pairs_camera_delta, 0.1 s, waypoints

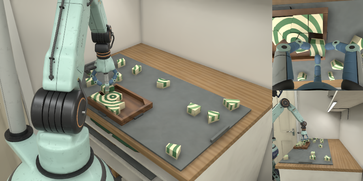R -135 -19 1273, 2 84 54, -19 -53 83, 37, tips 0 -29 134, 25 16 134, -18 11 131. Base. Camera 1592, -3 -85 -52

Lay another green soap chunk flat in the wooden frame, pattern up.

position x=+4 y=+3 z=-1 rotation rx=-0.1 ry=+0.4 rz=+0.4 grip=-15 thumb thumb_x=+0 thumb_y=+5 thumb_z=-2 index index_x=-6 index_y=-8 index_z=-4 middle middle_x=+0 middle_y=+0 middle_z=+0 | base forward=+0 left=+0 turn_left=+0.0
